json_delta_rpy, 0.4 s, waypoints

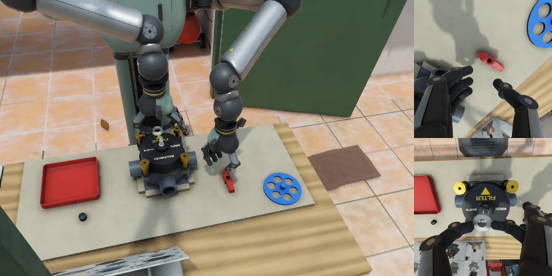R 486 -11 208, 0 -1 -100, -5 100 -1, 27, tips 0 -24 129, 23 78 145, 0 21 130, -23 78 145. L 569 168 111, 0 0 -100, 86 51 0, 37, tips 0 28 145, 23 -27 146, 0 -26 147, -23 -27 146. Base. Camera 1189 -75 930, -65 20 -73, 25 97 4

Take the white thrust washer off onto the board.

{"right": {"position": {"x": -59.9, "y": -75.7, "z": 6.1}, "rotation": {"roll": -0.1, "pitch": 0.4, "yaw": 23.3}, "grip": 0.10, "thumb": {"thumb_x": 0.0, "thumb_y": 7.1, "thumb_z": -3.0}, "index": {"index_x": 0.0, "index_y": 0.1, "index_z": 0.1}, "middle": {"middle_x": 0.0, "middle_y": -10.4, "middle_z": -5.1}, "ring": {"ring_x": 0.0, "ring_y": 0.2, "ring_z": -0.1}}, "left": {"position": {"x": -4.2, "y": -23.6, "z": 37.3}, "rotation": {"roll": 0.0, "pitch": 0.1, "yaw": -51.0}, "thumb": {"thumb_x": 0.0, "thumb_y": 0.5, "thumb_z": -0.4}, "index": {"index_x": 0.0, "index_y": -0.1, "index_z": -0.1}, "middle": {"middle_x": 0.0, "middle_y": 0.2, "middle_z": 0.0}, "ring": {"ring_x": 0.0, "ring_y": 1.0, "ring_z": 0.0}}}
